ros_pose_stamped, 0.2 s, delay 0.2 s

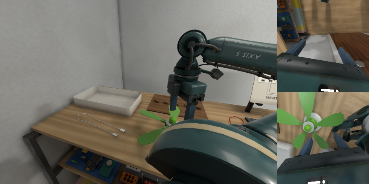R 139 -395 217, -1 -1 -100, -75 66 0, 70. L 485 191 287, 0 0 -100, 0 100 0, 110. Base. Head -55 24. Camera 82 -76 428, 52 -75 -41, -82 -57 0
right_pose: {position: {x: 0.1387, y: -0.3949, z: 0.2169}, orientation: {x: 0.413, y: -0.910, z: 0.001, w: 0.006}}
right_gripper: {position: 0.0698}
left_pose: {position: {x: 0.4854, y: 0.1912, z: 0.2869}, orientation: {x: 0.000, y: 1.000, z: 0.000, w: 0.000}}
left_gripper: {position: 0.1100}
base: {forward: 0.0000, left: 0.0000, turn_left: 0.000}
head: {pan: -0.965, tilt: 0.424}

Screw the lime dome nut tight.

finished: true
